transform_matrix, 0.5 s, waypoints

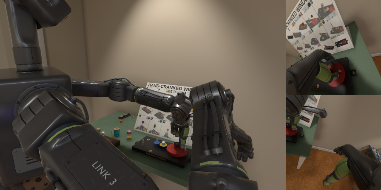R 433 -334 967, -1 0 -100, 100 0 -1, 96, tips 15 -12 123, 21 106 124, 4 106 125, -13 107 122, -28 104 102. L 543 -74 865, -1 0 -100, -69 -72 1, 29, tips 15 -25 124, 24 -69 125, 6 -69 125, -10 -41 66, -22 -39 59. Base. Camera 18 -589 1264, 52 82 -24, 85 -53 -1
right matrix: -0.005 1.000 -0.008 0.433 1.000 0.005 0.004 -0.334 0.004 -0.008 -1.000 0.967; gripper: 0.096; thumb: 0.015 -0.012 0.123; index: 0.021 0.106 0.124; middle: 0.004 0.106 0.125; ring: -0.013 0.107 0.122; little: -0.028 0.104 0.102
left matrix: 0.725 -0.689 -0.013 0.543 -0.689 -0.725 0.001 -0.074 -0.010 0.008 -1.000 0.865; gripper: 0.029; thumb: 0.015 -0.025 0.124; index: 0.024 -0.069 0.125; middle: 0.006 -0.069 0.125; ring: -0.010 -0.041 0.066; little: -0.022 -0.039 0.059
base: 0.000 0.000 0.000

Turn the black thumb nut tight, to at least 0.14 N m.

right matrix: -0.006 1.000 -0.007 0.433 1.000 0.006 0.002 -0.332 0.002 -0.007 -1.000 0.967
left matrix: 0.720 -0.693 -0.008 0.532 -0.694 -0.720 -0.002 -0.054 -0.004 0.008 -1.000 0.865; thumb: 0.014 -0.026 0.124; index: 0.023 -0.068 0.126; little: -0.021 -0.039 0.058
